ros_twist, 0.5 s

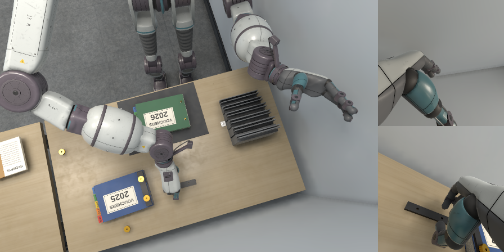R 708 -43 49, 5 0 -100, 100 -4 5, 19, tips 24 31 133, 26 86 135, 9 54 93. L 574 372 524, 81 -17 56, -22 -97 2, 119, tips 21 14 152, 30 -130 154, 6 -130 154. Base. Camera 703 12 1189, -19 3 -98, 13 99 1

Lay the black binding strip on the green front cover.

right_twist: {linear: {x: 0.039, y: 0.018, z: -0.027}, angular: {x: -0.04, y: 0.03, z: 0.21}}
right_gripper: {position: 0.019}
right_thumb: {thumb_x: 0.000, thumb_y: 0.000, thumb_z: 0.000}
right_index: {index_x: 0.000, index_y: 0.000, index_z: 0.000}
right_middle: {middle_x: 0.000, middle_y: 0.000, middle_z: 0.000}
left_twist: {linear: {x: 0.000, y: 0.000, z: 0.000}, angular: {x: 0.00, y: 0.00, z: 0.00}}
left_gripper: {position: 0.119}
left_thumb: {thumb_x: 0.000, thumb_y: 0.000, thumb_z: 0.000}
left_index: {index_x: 0.000, index_y: 0.000, index_z: 0.000}
left_middle: {middle_x: 0.000, middle_y: 0.000, middle_z: 0.000}
cmd_vel: {linear: {x: 0.000, y: 0.000}, angular: {z: 0.000}}
